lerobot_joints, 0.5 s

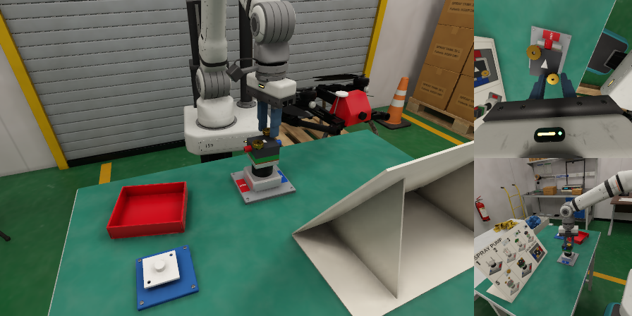R joints -11 11 107 0 62 -105, 511 86 144, 1 0 -100, -90 -43 -1, 31. Torso joints 399. Camera 1066 -76 445, -82 13 -55, 17 99 -3
{"j1.pos": -10.8, "j2.pos": 10.7, "j3.pos": 106.9, "j4.pos": -0.2, "j5.pos": 61.9, "j6.pos": -104.6, "grip.pos": 28, "t1.pos": 398.8}

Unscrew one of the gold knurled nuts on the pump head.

{"j1.pos": -10.8, "j2.pos": 10.8, "j3.pos": 106.9, "j4.pos": -0.2, "j5.pos": 62.1, "j6.pos": -41.6, "grip.pos": 28, "t1.pos": 398.8}
